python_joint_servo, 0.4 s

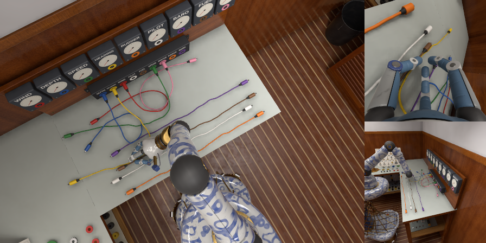R joints -10 47 -14 114 -96 -65 82, 484 194 892, 5 81 -58, 88 24 42, 16, tips 0 -16 147, 13 8 147, -14 8 146. Torso joints 562. Base. Camera 342 50 2018, 16 -9 -98, -50 -87 0
arm.servo_j([-0.180, 0.824, -0.245, 1.991, -1.668, -1.139, 1.428])
arm.gripper.move(0.016)
arm.move_thumb(0.000, -0.016, 0.147)
arm.move_index(0.013, 0.008, 0.147)
arm.move_middle(-0.014, 0.008, 0.146)
torso.move(0.562)
base.move(0.000, 0.000, 0.000)

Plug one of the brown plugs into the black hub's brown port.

arm.servo_j([-0.182, 0.835, -0.240, 1.982, -1.683, -1.148, 1.420])
arm.gripper.move(0.015)
arm.move_thumb(0.000, -0.017, 0.147)
arm.move_index(0.013, 0.007, 0.147)
